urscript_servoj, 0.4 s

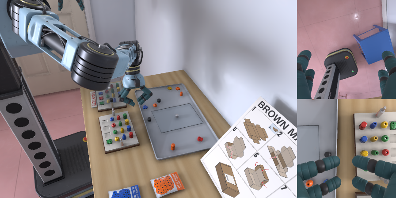R joints 70 71 -98 125 61 -93 -111, 339 -342 88, -7 -37 -93, -98 18 0, 16, tips 19 -16 109, 19 16 109, -19 16 109, -19 -16 109. L joints 109 117 -97 125 -92 102 -14, 277 478 247, 0 0 -100, 93 -38 0, 112, tips 19 66 131, 19 -66 131, -19 -66 131, -19 66 131. Torso joints 730. Base. Camera 99 -921 660, 34 68 -65, 90 -45 1
servoj([1.2250, 1.2437, -1.7108, 2.1750, 1.0576, -1.6201, -1.9384]) # right
rq_move(219) # right
set_thumb([0.019, -0.016, 0.109]) # right
set_index([0.019, 0.016, 0.109]) # right
set_middle([-0.019, 0.016, 0.109]) # right
set_ring([-0.019, -0.016, 0.109]) # right
servoj([1.8961, 2.0410, -1.6995, 2.1839, -1.6010, 1.7884, -0.2411]) # left
rq_move(0) # left
set_thumb([0.019, 0.066, 0.131]) # left
set_index([0.019, -0.066, 0.131]) # left
set_middle([-0.019, -0.066, 0.131]) # left
set_ring([-0.019, 0.066, 0.131]) # left
set_torso([0.730])
set_base([0.000, 0.000, 0.0000])

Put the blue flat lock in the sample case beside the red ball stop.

servoj([1.2748, 1.1486, -1.7535, 2.1125, 0.9862, -1.5403, -2.2233]) # right
set_thumb([0.019, -0.015, 0.109]) # right
set_index([0.019, 0.015, 0.109]) # right
servoj([1.8977, 2.0399, -1.6958, 2.1829, -1.5980, 1.7930, -0.2410]) # left
set_torso([0.728])
set_base([0.000, 0.000, 0.0001])
